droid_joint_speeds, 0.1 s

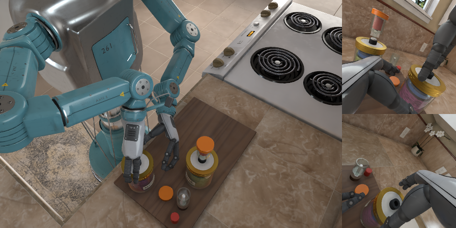R joints 110 50 -110 121 70 -107 137, 430 -304 157, -1 -1 -100, 36 -93 1, 96, tips 15 -12 123, 21 106 124, 4 106 125. L joints 57 2 -83 83 13 -26 117, 435 -248 96, -17 -89 -42, -98 19 0, 96, tips 15 12 123, 21 -101 126, 4 -106 125. Torso joints 375. Base. Camera 674 -534 810, -30 51 -80, 86 51 -1

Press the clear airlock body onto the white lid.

[0.20, 0.10, 0.07, 0.05, -0.09, 0.11, -0.62, 0.00, -0.002, 0.036, 0.006, 0.000, -0.067, 0.008, -0.001, -0.032, 0.000, -0.05, 0.28, 0.03, 0.35, 0.00, -0.07, -0.02, 0.00, 0.000, 0.000, 0.000, 0.000, 0.000, 0.000, 0.000, 0.000, 0.000, 0.000, 0.000, 0.000, 0.00]
